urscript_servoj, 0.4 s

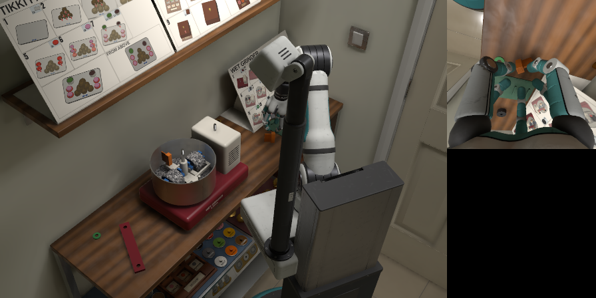R joints 16 31 104 9 44 -16, 582 -122 941, 5 9 -99, 99 -10 4, 44, tips 0 -30 146, 28 -9 147, 18 24 147, -17 24 147, -28 -9 147. Torso joints 702. Base. Camera -832 675 2286, 68 -28 -68, -37 -93 0
servoj([0.2796, 0.5454, 1.8107, 0.1487, 0.7720, -0.2846])
rq_move(184)
set_thumb([0.000, -0.030, 0.146])
set_index([0.028, -0.009, 0.147])
set_middle([0.018, 0.024, 0.147])
set_ring([-0.017, 0.024, 0.147])
set_little([-0.028, -0.009, 0.147])
set_torso([0.702])
set_base([0.000, 0.000, 0.0000])

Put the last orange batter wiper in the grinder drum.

servoj([0.2764, 0.5523, 1.8113, 0.1478, 0.7638, -0.2771])
set_middle([0.017, 0.024, 0.147])
